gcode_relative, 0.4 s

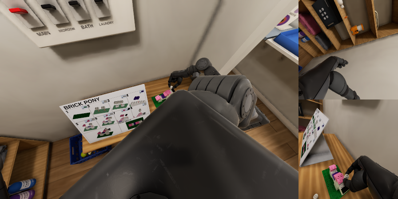R 217 -432 878, -4 37 -93, 96 28 7, 4, tips 15 32 124, 16 57 125, 7 45 63, -10 42 56, -22 41 51. L 534 356 1128, 97 -21 13, -25 -88 40, 96, tips 15 12 123, 21 -106 124, 4 -106 125, -13 -107 122, -28 -104 102. Base. Head -44 62. Camera 37 -45 1437, 34 -33 -88, -69 -72 0

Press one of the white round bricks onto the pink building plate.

T1 G91 G1 X5.2 Y5.4 Z-5.8 A0.5 B0.0 C5.7 S0.0
T2 G91 G1 X0.3 Y-0.3 Z0.0
